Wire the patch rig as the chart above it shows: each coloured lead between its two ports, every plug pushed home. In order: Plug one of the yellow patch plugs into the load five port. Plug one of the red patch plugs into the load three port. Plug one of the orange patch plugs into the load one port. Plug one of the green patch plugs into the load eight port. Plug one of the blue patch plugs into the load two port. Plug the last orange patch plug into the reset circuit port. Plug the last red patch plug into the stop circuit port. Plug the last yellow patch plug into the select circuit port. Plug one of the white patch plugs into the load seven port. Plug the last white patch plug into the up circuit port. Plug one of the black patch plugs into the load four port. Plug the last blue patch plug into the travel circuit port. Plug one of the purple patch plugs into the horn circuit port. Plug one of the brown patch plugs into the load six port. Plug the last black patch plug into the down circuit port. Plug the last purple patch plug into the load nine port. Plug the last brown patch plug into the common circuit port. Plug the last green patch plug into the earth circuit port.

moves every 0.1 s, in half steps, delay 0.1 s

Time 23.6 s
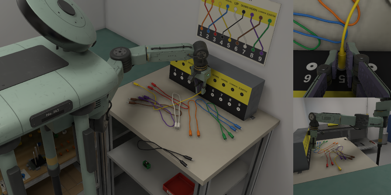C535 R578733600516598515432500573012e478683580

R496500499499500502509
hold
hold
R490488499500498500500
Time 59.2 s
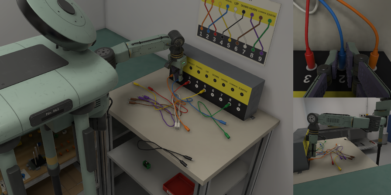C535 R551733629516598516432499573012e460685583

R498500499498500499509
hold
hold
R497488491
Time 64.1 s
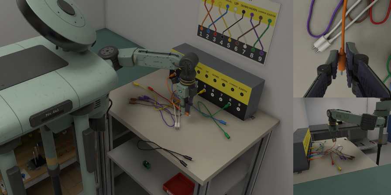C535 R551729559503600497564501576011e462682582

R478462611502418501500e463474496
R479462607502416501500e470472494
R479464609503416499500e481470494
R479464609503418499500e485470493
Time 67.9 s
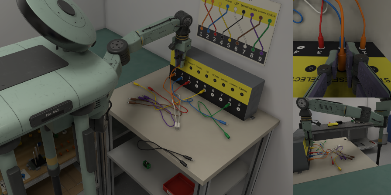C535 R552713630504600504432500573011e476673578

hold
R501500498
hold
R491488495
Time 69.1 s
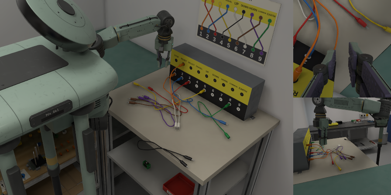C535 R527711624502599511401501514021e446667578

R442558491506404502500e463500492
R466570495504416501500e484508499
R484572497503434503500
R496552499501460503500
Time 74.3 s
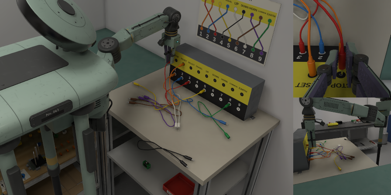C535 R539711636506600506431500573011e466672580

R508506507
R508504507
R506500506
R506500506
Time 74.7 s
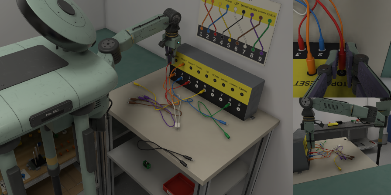C535 R541712637508599507431500573011e466673580

R506500506
R504500506
hold
hold
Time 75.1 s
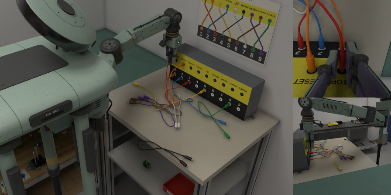C535 R542712638507600506431500573011e468673580

R508500507
R511500510
R515502513
R516502516503500497500
hold
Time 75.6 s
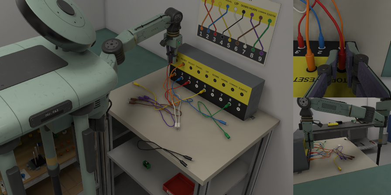C535 R542712639507600506431500573011e471673579

hold
R507502504
R502502501
R500502500
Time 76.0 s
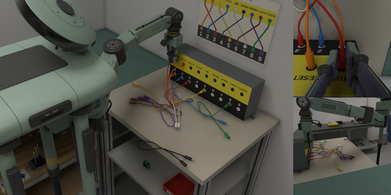C535 R543712639507600506431500573011e472673579

hold
hold
R505502504
R508502507
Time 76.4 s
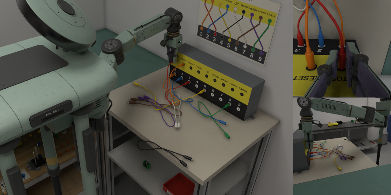C535 R543712639508599507431500573011e470673580

R510502509
R511502510
R511502510
hold
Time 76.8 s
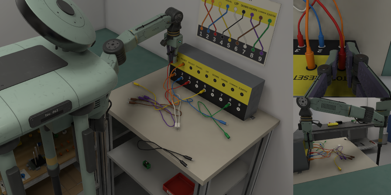C535 R543712639507600506431501573011e472673579

hold
R505502504
R500502500
R498502499
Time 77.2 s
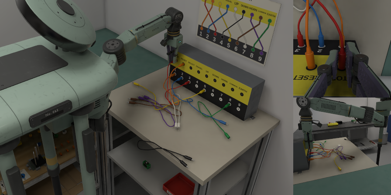C535 R543712639507600506431500573011e472673579

R498502499
hold
hold
R500502500500502500515
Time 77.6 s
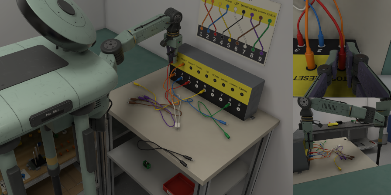C535 R543712639508599507431500573011e469673580

R500502500500500500510e497492497
R500502500500500500500e497492497
Re500496500
R491488495
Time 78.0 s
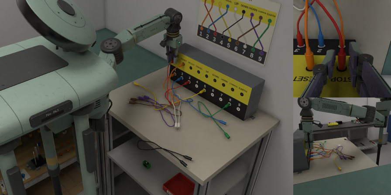C535 R543712639508599507432500573021e469672579

R475468487
R447464482500482500500
R419482484500450500500
R405504488501424498500e397486493
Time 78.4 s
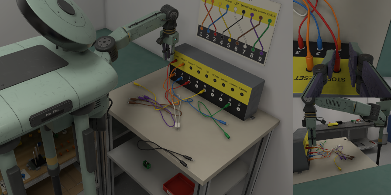C535 R532707636507599509421500561021e457670580

R409518489503412499500
R417526489502408501500
R425526490500408500500e441496489
R427530493500406500500e447494487
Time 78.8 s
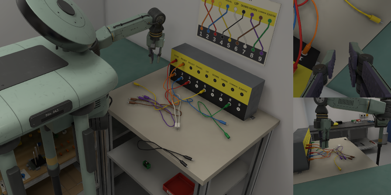C535 R517711634501599514400500510021e443668578

R429528491502410501500e456494487
R429536491501408503500e458498486
R429546491501408503500e461504489
R443556494501418503500e472512495
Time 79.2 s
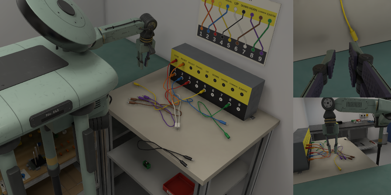C535 R502718632492599513416500446021e433667575

R468562496501438503500e489518503
R489548496499462502500e499514504
R496524499500482500500
hold
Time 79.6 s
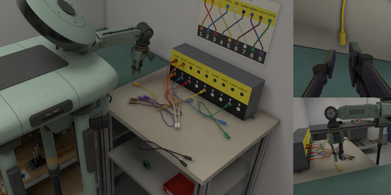C535 R495728632486599509443500418021e429670575

hold
hold
R506528496494502492500
R511554491488502485500
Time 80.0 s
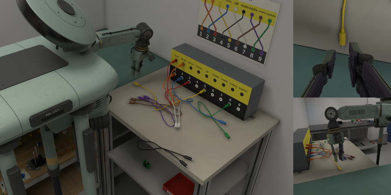C535 R496730631489599508443500418021e428672575

R509566492488502485500
R506560496493500489500
R503546497e491524501
R501530498499500497500e497510501
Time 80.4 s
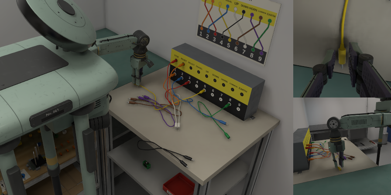C535 R497743630496600502443499418021e426681576

R500514500
R500510500
hold
R500504500500500500479
hold
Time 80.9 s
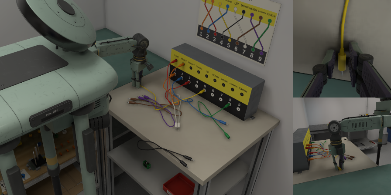C535 R497745630497600502443500418021e426681577

hold
hold
hold
hold
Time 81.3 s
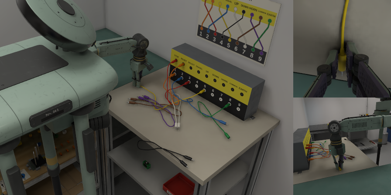C535 R497745630497600501443499418011e426682576

hold
hold
R502472501500504500500
R502440501500512500500
R504408499500534500500e506458494
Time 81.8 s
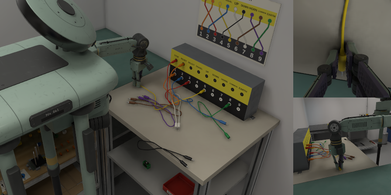C535 R497743630497600501442499419011e426681576

R512394496502556501500e513452494
R539400485502572501500e528456499
R565420475500582500500e544468506
R589442466499590502500e559480513
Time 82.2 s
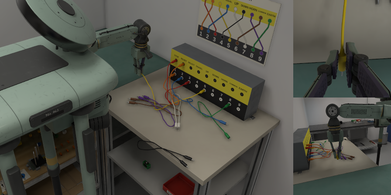C535 R501723629498600504417500444011e428672575

R599462463499592502500e565492515
R609472458500596500500e571498515
R604478459501592498500e572500513
R609478458501590498500e577502511
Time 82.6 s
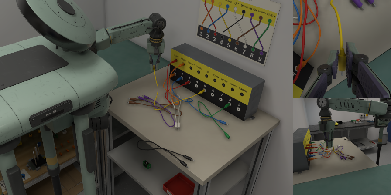C535 R520713621500600504400499507011e442669578

R607482462501582498500e584500507
R612488474501572498500
R606498491503556499500
R583510511503532499500
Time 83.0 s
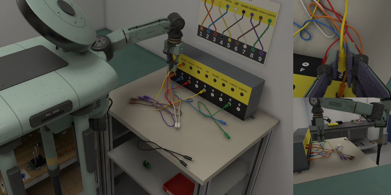C535 R544710613503600503422500563011e460670579

R554516522501512498500
R525512521
hold
hold
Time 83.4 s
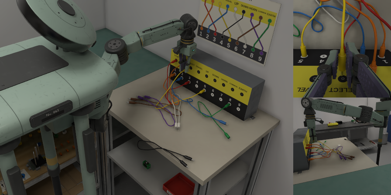C535 R557712616503600502432501574011e474672578

hold
R500500500
hold
hold
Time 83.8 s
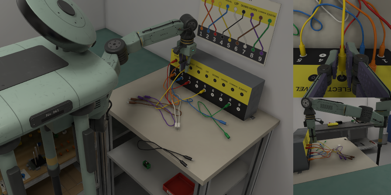C535 R556712616504600503432500573011e474672579

R504500506502498501500
R508502509
R510504509
R508506507
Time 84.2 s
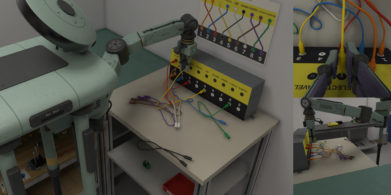C535 R557712617504600504431500573011e476673578

R510504508
R510500509
R511500512
R513500513
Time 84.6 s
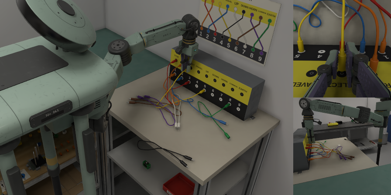C535 R559713618503600503432500573011e478673578

R515500513e519494494
R516502516
hold
hold
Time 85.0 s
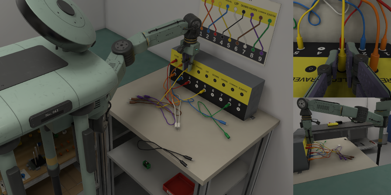C535 R561713620502600503432500573011e482672577

R505500504
R500500500
R498500499
hold
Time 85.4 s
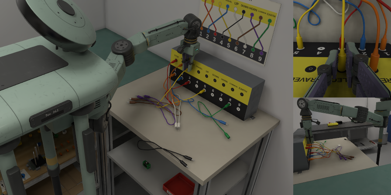C535 R560713620503600504431500573011e480672577

hold
R500500500500500500514
R500500500500500500510
hold
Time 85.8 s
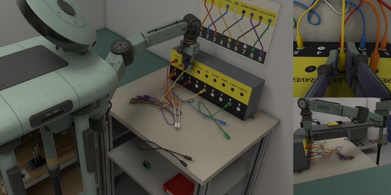C535 R560713620504600504431500573013e480672577

hold
R499496497
R492476487
R483458467500504500500
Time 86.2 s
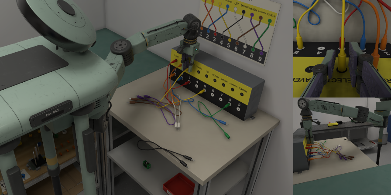C535 R560712620504600504431500573021e480672577

R480466432501532498500e448480506
R483490406501564498500e434494510
R485514400501584498500e439510512
R486524407499592496500e449526513
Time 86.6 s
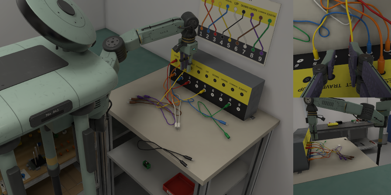C535 R557707607505600504449499586021e470669578

R486528413499594497500e458534511
R488528420497592497500e473536510
R490528421497594497500e482536509
R489528425497594497500e487538508
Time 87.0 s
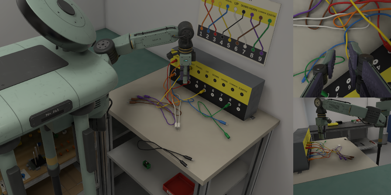C535 R554712589509600500512499599021e461675581

R489526425497592497500e496536507
R489528425494590498500e500538506
R490528423494592498500e499512502
R487530418494594498500e502504501
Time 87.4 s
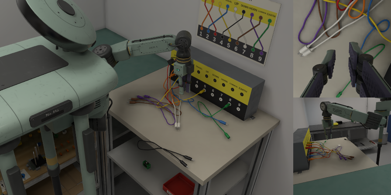C535 R551718571508599491577500564021e459683582

R486530415496590499500e512518502
R485534411494588500500e522532503
R488534427496568501500e520530502
R492532442496550501500e521524501
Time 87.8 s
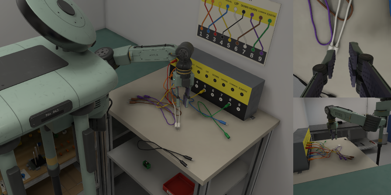C535 R548724556502599485599500512021e462686583

R495522469497526501500
R499508491
R500500500500500500500
R500498500
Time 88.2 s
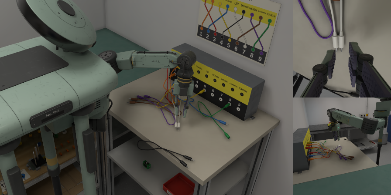C535 R547729548498599484599500489021e464689583

R499500502
R503510511
R506522525
R510534539
R512544546501500498500
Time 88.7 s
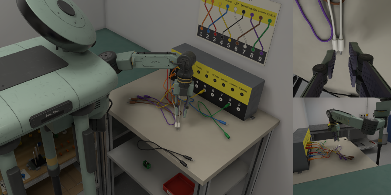C535 R548731551498599484599500489021e464692583

R508548539
R506546527e493518502
R504536514500500500500
R501526504500500500521
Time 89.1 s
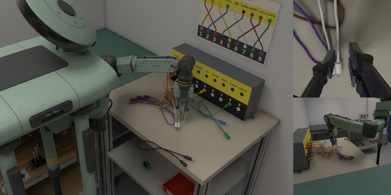C535 R550740558498599484599500489021e463696583

R496514501
R491504501
R483500501
R478500501
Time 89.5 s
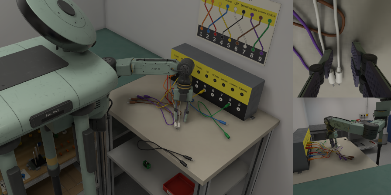C535 R549744559498599484599500489033e462697583

R482500503
R492500499500500500479
R504500487
R513500475
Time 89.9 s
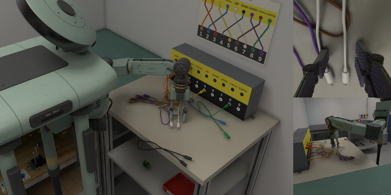C535 R546744559499599484599500489042e459698583

R510500463
R501500458
R497498465
R497498476e500494500
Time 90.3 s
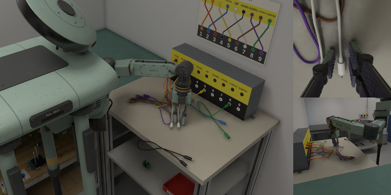C535 R547744552499599484599500489021e461698583

R498500487
hold
hold
hold
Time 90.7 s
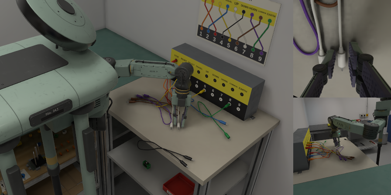C535 R547744549499599484599500489021e462698583

R499502502500496500500
R497504501500492500479
R497504501
hold
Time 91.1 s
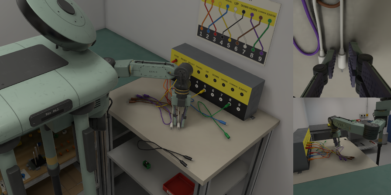C535 R546744549499599484600500492018e461698583

hold
R500500500500498500500
hold
hold
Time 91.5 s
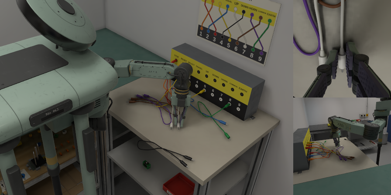C535 R546744549499599484600500493012e461698583

hold
R500472500500492500500
R503444503500480500500
R516430509498452499500e500456500
R529436516497424501500e498452499
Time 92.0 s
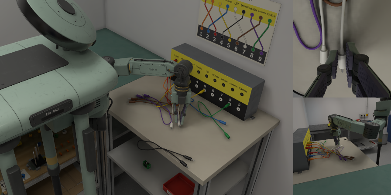C535 R547739549501599484600499500012e461696583

R542458525498412499500e505460497
R553478530498408499500e511472497
R557492531498406499500e518478497
R555498531499408497500e518482497
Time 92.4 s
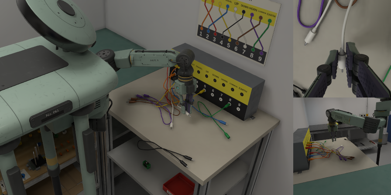C535 R555729554510598485583500556012e462687583

R555500531499408496500e520480496
R553500532499408496500e525474494
R553500532501406498500e532470492
R553500532501406498500e539472490
